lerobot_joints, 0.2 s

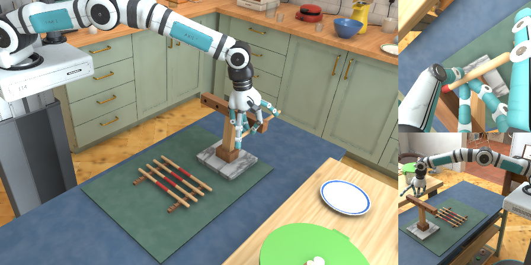R joints -31 67 41 -3 58 -147, 750 408 245, 23 9 -97, -97 1 -23, 12, tips 0 -14 147, 98 -32 141, 8 12 147, -8 12 147, -108 -35 131. Torso joints 808. Base. Camera 1232 -384 857, -54 62 -57, 73 68 5
{"j1.pos": -31.4, "j2.pos": 66.8, "j3.pos": 41.2, "j4.pos": -3.3, "j5.pos": 57.7, "j6.pos": -147.4, "grip.pos": 8, "thumb_x.pos": 0.0, "thumb_y.pos": -14.4, "thumb_z.pos": 146.7, "index_x.pos": 98.1, "index_y.pos": -31.8, "index_z.pos": 141.1, "middle_x.pos": 7.7, "middle_y.pos": 11.7, "middle_z.pos": 146.7, "ring_x.pos": -7.8, "ring_y.pos": 11.7, "ring_z.pos": 146.6, "little_x.pos": -108.4, "little_y.pos": -35.2, "little_z.pos": 131.4, "t1.pos": 808.1, "forward.pos": 0.0, "left.pos": 0.0, "turn_left.pos": 0.0}

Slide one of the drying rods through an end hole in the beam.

{"j1.pos": -31.4, "j2.pos": 66.8, "j3.pos": 41.2, "j4.pos": -3.3, "j5.pos": 57.7, "j6.pos": -147.4, "grip.pos": 10, "thumb_x.pos": 0.0, "thumb_y.pos": -16.4, "thumb_z.pos": 146.7, "index_x.pos": 98.1, "index_y.pos": -31.8, "index_z.pos": 142.1, "middle_x.pos": 9.7, "middle_y.pos": 13.7, "middle_z.pos": 146.7, "ring_x.pos": -9.8, "ring_y.pos": 13.7, "ring_z.pos": 146.5, "little_x.pos": -110.2, "little_y.pos": -35.3, "little_z.pos": 130.9, "t1.pos": 808.1, "forward.pos": 0.1, "left.pos": 0.1, "turn_left.pos": 0.0}
